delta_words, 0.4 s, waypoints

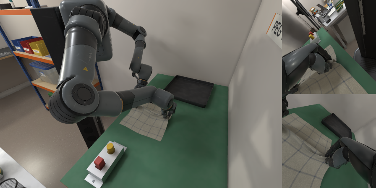R 118 543 547, -1 100 0, 53 1 85, 0, tips 17 38 122, 24 53 125, 6 54 123, -14 43 57. L -56 543 654, 1 100 -1, 52 1 85, 0, tips 17 -41 122, 24 -57 125, 6 -54 124, -14 -43 56. Base. Camera 593, -3 58 82, 100 4 0

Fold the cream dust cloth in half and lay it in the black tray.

R right 7 up 8 away 2 tipaway 0t502514495i499490496m500497498r500500501 L right 4 up 7 away 2 tipaway 0t502489496i499509497m500505497r500500500 B500500500
